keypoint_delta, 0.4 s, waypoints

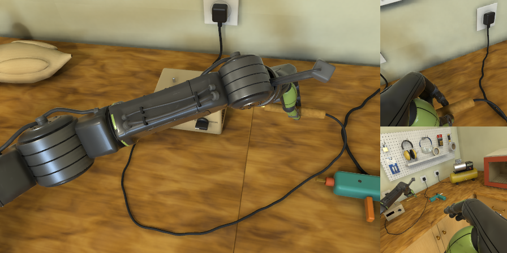R -195 274 -233, -12 62 78, 95 -15 27, 96, tips 15 -12 123, 21 106 124, 4 106 125, -13 107 122, -28 104 102. L 167 505 434, 41 91 -5, -23 5 -97, 5, tips 15 -32 124, 16 -60 126, 7 -44 64, -9 -41 58, -22 -41 52. Camera 585, -6 78 62, 100 8 0

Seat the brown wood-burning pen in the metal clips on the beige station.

R500500500500500501500500501 L440445520504498504502498495t501488497i501511496m500499499r499499499l500499499
